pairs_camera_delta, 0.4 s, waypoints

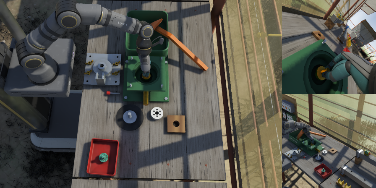R 24 -96 1276, 0 39 92, -2 92 -39, 1, tips 13 29 105, 13 49 106, 6 37 53. Base. Camera 1224, 0 -39 -92

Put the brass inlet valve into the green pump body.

position x=+0 y=+4 z=+10 rotation rx=+0.1 ry=+0.0 rz=+0.0 grip=-1 thumb thumb_x=+1 thumb_y=+12 thumb_z=-4 index index_x=+1 index_y=-12 index_z=-4 middle middle_x=+0 middle_y=+0 middle_z=+0 | base forward=+0 left=+0 turn_left=+0.0
